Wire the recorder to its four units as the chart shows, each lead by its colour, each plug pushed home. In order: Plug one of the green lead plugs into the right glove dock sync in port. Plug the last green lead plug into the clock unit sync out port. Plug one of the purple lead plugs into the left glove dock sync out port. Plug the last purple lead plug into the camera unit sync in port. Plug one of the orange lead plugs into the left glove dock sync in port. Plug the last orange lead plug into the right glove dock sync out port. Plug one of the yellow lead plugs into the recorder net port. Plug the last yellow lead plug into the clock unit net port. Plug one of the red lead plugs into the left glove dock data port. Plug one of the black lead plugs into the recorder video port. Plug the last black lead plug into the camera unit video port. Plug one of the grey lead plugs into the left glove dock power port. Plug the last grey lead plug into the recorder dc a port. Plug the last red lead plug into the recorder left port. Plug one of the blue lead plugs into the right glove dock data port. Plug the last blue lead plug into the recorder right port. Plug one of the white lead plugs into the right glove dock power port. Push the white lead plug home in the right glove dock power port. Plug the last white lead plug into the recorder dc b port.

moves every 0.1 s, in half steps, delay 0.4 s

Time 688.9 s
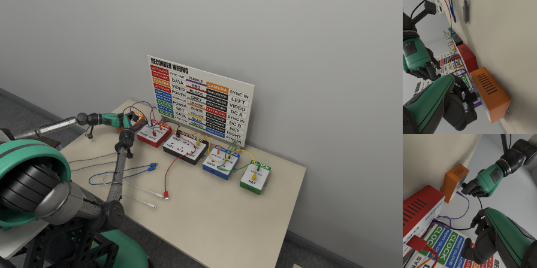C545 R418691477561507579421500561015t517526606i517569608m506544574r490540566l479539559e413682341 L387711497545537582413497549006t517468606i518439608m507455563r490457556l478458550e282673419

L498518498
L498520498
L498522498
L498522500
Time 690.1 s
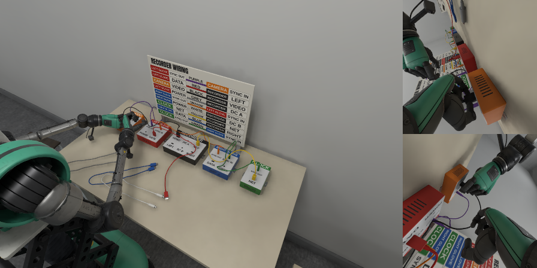C545 R418690477561508579421500561015t517526606i517569608m506544574r490540566l479539559e416681340 L386713497546536581413502549006t515468606i518439608m507455562r490457556l478459551e284675417

L481462471498492502500t499502499i499498499e448480504
L483452467496488502500t499505501i499496499m500500501r500500501e461498482
L489450476494484502500t501506501i499492499m500501505r500502503l501502503
L491454482492480504500t501504500i499494500m500501506r500502506l500502505
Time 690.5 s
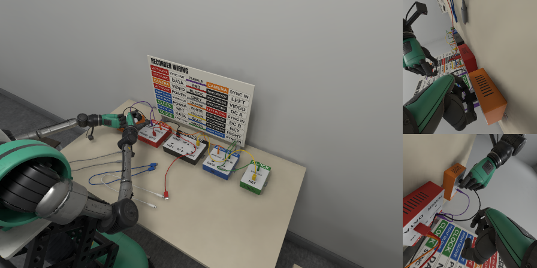C545 R423687474560517578421500561015t517526606i517569608m506544574r490540566l479539559e426677339 L386713497546537581413502549008t516469607i518438609m507455562r490457556l478459551e283674418

L491456488492478506500t502502499m500500506r500501504
L489456485490478506500m500500506r500500502
L483450475478478507500m500500505r500500502l501500502
L476442461461476512500m500501504l501500502
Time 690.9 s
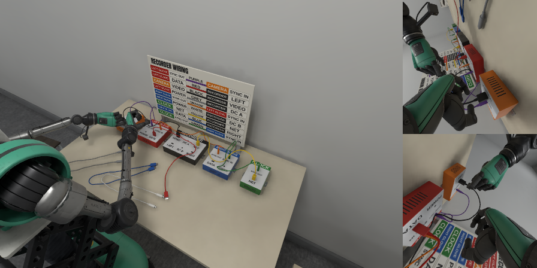C545 R423687474560517578421500561015t517526606i517569608m506544574r490540566l479539559e426677339 L383704491540540583410502543015t515474607i517433608m507455564r490458557l479459552e276674414

L470442453447476514500r500500502e551512484
L470450449441478513500r500500502l500500502e548506506
L472456449442482509500r500500502e543498522
L474460451442484509500r500500502l500500502e539496530
